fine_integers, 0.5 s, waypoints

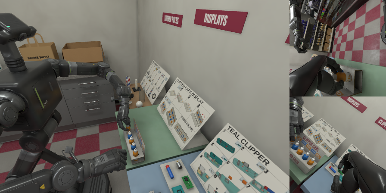R 438 -308 171, 41 22 -88, 78 42 47, 9, tips 18 30 107, 18 64 107, 6 44 74, -10 40 66, -21 39 60. L 459 -7 87, 40 -22 -89, 48 88 0, 21, tips 15 -29 124, 24 -64 125, 6 -65 125, -10 -42 56, -22 -42 51. Base. Camera 504 -678 729, 8 84 -54, 100 -9 0
43784,-30819,17121,14522,24276,6047,919,1775,2975,10656,1768,6422,10742,616,4366,7381,-960,4047,6619,-2102,3867,5998,45942,-738,8688,6698,25982,-1618,2054,1548,-2909,12408,2416,-6402,12497,597,-6525,12524,-1022,-4232,5600,-2187,-4210,5101,0,0,0

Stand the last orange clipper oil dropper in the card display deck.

43787,-30827,17117,14521,24276,6048,894,1783,3032,10676,1764,6405,10739,613,4381,7408,-962,4053,6619,-2079,3860,6002,46015,-695,6155,6723,26203,-1644,697,1548,-3053,12359,2417,-6355,12455,599,-6477,12475,-1043,-4258,5583,-2149,-4213,5106,-5,-1,2
